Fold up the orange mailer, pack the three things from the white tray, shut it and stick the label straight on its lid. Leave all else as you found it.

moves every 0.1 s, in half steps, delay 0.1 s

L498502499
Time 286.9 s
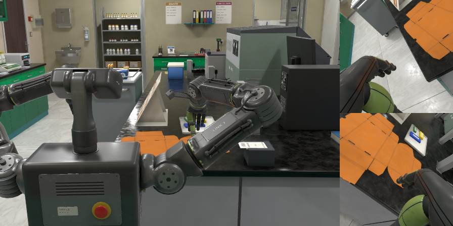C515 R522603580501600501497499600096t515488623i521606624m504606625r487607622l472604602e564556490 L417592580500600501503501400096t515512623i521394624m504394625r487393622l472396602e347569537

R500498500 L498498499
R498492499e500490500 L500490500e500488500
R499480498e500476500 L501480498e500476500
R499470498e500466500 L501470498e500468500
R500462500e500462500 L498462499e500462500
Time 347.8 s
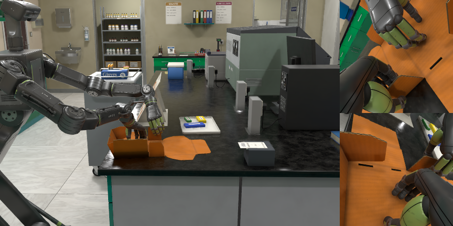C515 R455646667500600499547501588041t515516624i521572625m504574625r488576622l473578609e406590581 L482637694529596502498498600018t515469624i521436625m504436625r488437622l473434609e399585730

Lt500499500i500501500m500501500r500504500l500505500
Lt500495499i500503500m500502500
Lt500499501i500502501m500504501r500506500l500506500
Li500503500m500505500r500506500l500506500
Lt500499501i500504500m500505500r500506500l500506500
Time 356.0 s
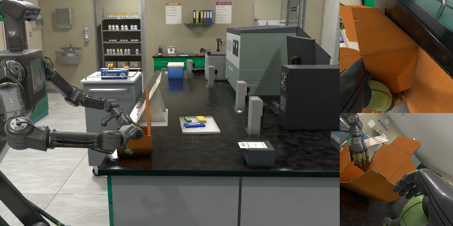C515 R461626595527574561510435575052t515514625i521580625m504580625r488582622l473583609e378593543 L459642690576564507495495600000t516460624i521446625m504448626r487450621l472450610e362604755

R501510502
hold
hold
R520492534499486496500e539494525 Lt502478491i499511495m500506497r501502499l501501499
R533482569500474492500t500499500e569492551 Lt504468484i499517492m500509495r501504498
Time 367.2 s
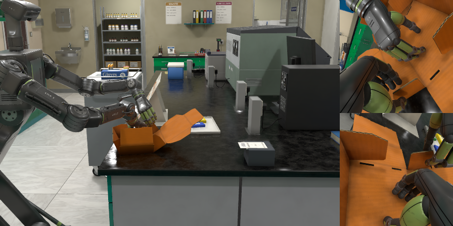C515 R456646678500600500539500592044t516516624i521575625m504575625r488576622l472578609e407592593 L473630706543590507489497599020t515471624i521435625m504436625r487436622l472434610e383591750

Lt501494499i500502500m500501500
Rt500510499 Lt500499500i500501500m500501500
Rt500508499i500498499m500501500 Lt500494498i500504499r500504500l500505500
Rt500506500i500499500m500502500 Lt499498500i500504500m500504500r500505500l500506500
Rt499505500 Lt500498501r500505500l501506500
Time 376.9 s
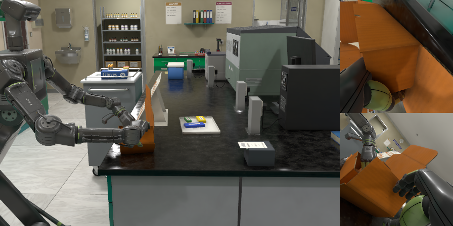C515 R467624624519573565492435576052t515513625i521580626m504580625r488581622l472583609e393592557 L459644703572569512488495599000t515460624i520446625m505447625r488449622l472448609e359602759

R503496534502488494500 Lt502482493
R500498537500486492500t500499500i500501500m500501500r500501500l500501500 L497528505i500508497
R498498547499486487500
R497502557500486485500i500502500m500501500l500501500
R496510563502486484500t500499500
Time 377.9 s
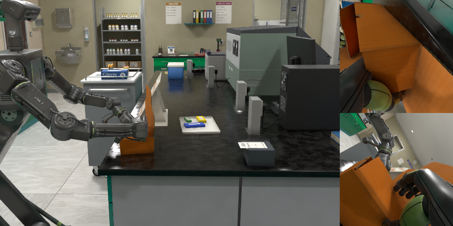C515 R466628648523572566462445574059t515510625i520585625m504582625r487583621l472585609e401593571 L459644703572569512488495599000t516459624i521447625m504447625r488448622l472448609e359602759

R497520510484506492500i500499500
R499508504t500501500i501500500r500497500l501497500
Rt500506500i501497500m500498500r500496500l501495500
Rt501508500i501496500r500496500
R499506502498502499500 Lt502479491i499510496m500505498
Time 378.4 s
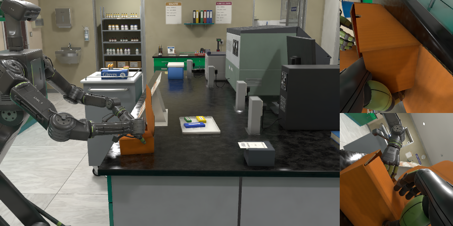C515 R466630649527576560462452579057t515511625i521585625m504581625r487580622l473581609e400593569 L459644703572569512487495599000t516459624i521446625m504447625r488448622l472448609e359602759

R497518505486506496500t501508500i500496500m500498500r500498500 Lt504469484i499516493m500507496r501505498
R492530508475512493500t501507499i500496500m500498500r500498500l500498500 Lt504468483i499516492m500508496
R490530508470516490500t501507499i500495500m500497500r500498500 Lt504468483i500517492
R491528504470516490500i500494500m500497500r500497500l500497500
R492524500469516494500t501505500i500494500m500497500r500497500l500497500
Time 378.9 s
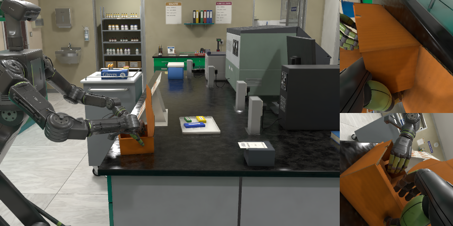C515 R464636649538584539468472591046t515518624i521580625m504578625r488577622l473578609e398591564 L459644702571569512488495599000t514458623i516446625m504447625r488448622l472448609e360602759

R494522500470516496500t500505500i500495500m500497500r500496500l500497500
R496516499474514495500t500505500i500495500m500497500r500496500l500497500
R497514495479512494500t500505499i500495499m500496499r500496500l500496500
R500514494t501504499i501495499r500497500
R502512494497502497500t501504500i501495500m500497500r500497500l500497500
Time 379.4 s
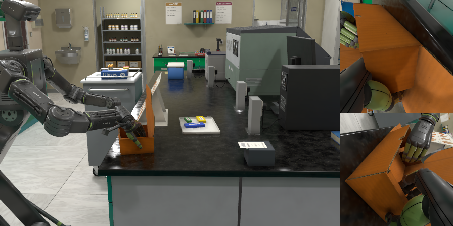C515 R464640647546587516479493597034t515525623i520575625m504573625r488571622l473573609e401586561 L459644702571569512488495599000t514458623i517446625m504447625r488448622l472448609e360602759

R500510492499500496500t500502500m500498500l500498500
R500506492499500496500t500503500i500496500m500498500r500498500l500498500e496496491
R500504494501500496500t500505499i500495499m500496500r500497500l500497500e498494491
R501502496501500496500t500506499i500494499
R501502496501500496500t500506499i500493499m500496500r500498500l500497500
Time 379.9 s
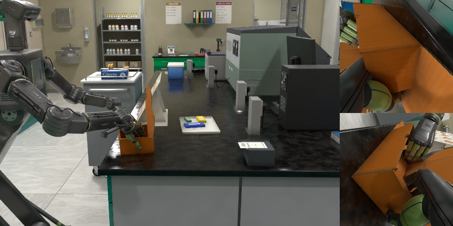C515 R464641645549586516479494597024t516531623i521572625m504569625r488567622l473569609e400586559 L459644702571569512488495599000t514458623i517446625m504447625r488448622l472448609e360602759

R501500496502500494500t500506499i500493499m500496499r500498500
R499502496500500494500t501506499i500493499m500495499r500498500l500497500
R499502496499500496500t501506498i500493499m500495499r500497500
Rt501507498i500493499m500495499r500497500l500497500
R500502500t500507498i500493499m500495499r500497500l500497500
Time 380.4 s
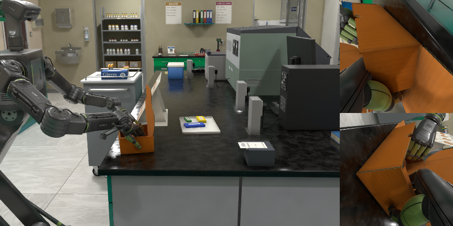C515 R464640644552584517478494597011t516538621i521565624m504564624r488564622l473565609e398586558 L459644702571569512488495599000t514458623i517446625m504447625r488449622l472448609e360601759

Rt500507498i500494499m500495499r500497500
Rt501509497i500494498m500495499r500496500l500498500
Rt501510497i500495499r500496499l500498500
R499500502t501511496i499495499m500496499r500496498l500498500
R500496500t501512496i499494499m500495499r501496498l500498500
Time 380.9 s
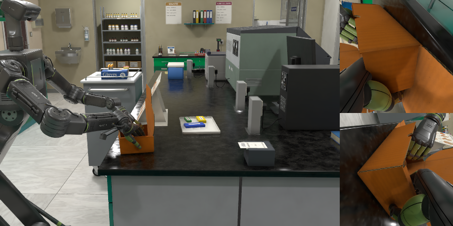C515 R464641644552584516478494597005t516540621i521560624m504561624r487561622l472562609e398586558 L459644702571569512488495599000t514458623i517446625m504447625r488449622l472448609e360601759

R501494498t502514495i499493498l500499500
R501494498t502515494i500492497m501494498
R501496498t502517493i500490497m501492497l501498500
Rt502518492
Ri500489496
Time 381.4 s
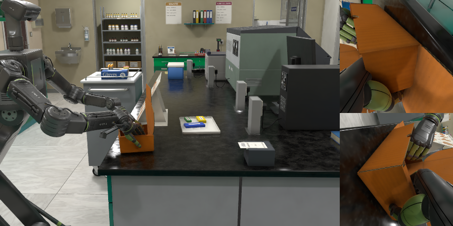C515 R464639644552584517478495597004t516541622i521560625m504560625r488561622l473563610e399585558 L459644703572569512488496599000t514458623i517446625m504447625r488449622l472448609e359601759

Rt503520491m500491497
R501502498502500499500t503521491i499488496l500497499
R502514501502500492500t502516493i499491497m500492497
R501526504503502488500t501512495i499493497m500493497r500497499
R500532508504502485500t501509497i500494498m500494498l500499500
R499534510504500485500t501508497i500496499m500495498
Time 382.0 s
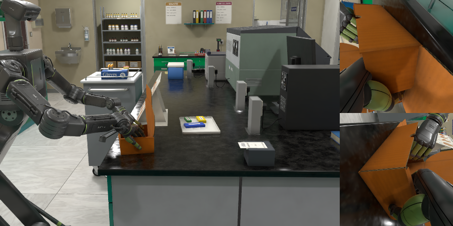C515 R464642645559579518478494597004t515540622i521559624m504559625r488560621l472561609e397588557 L459644702571569512488495599000t514458623i517446625m504447625r488449622l472448609e360602759

R499540510502500486500t501507498i500499500m500497499r500499500l501500500
R499540512501500488500m500498499l500499500
R497544510500498492500t501508498i500498500
hold
R495544505493498494500t501509498i500499500
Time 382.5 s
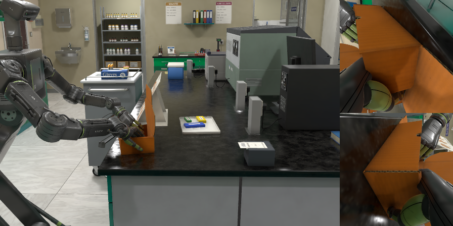C515 R465643646564575519478493597007t515535624i521557624m504557624r488559621l472560609e395590558 L459644702571569512488495599000t515458623i517446625m504447625r488449622l472448609e360602759

R495544505490498491500
R494544507490496491500
R494542507490496491500t502509497
hold
hold
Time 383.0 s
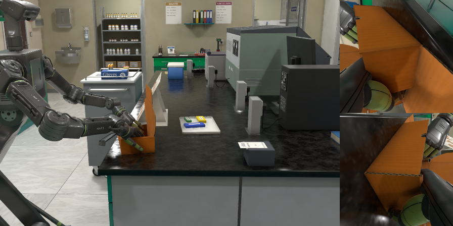C515 R465644647565575514478501598009t513533624i521557624m504557624r488559621l472560609e397590560 L458644703571569512487495599000t515457623i517445625m504447625r488449622l472448609e360602759

hold
hold
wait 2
R494532500t503514496i500499499m500499500r500499500
R494524500t504524491i500493497m501496499r500498499l500499500
Rt506533485i499488495m501494498r500497499
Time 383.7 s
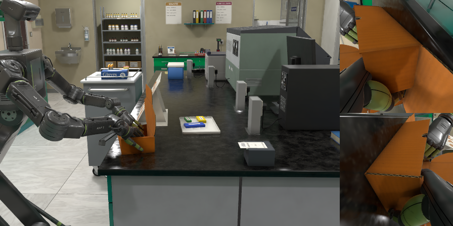C515 R465644647565575513478502598006t513534624i521556623m504556624r488558621l472560609e397590560 L458644702571569512487495599000t515457623i516445625m503447625r488449622l472448609e359602759

R494524500t506533484m500494497r500497499l500498500
Rt506533484i499489495m500494497
R502504501500500500500 L502504501500500500500
Rr500499500l501498500
R501504502i500488495
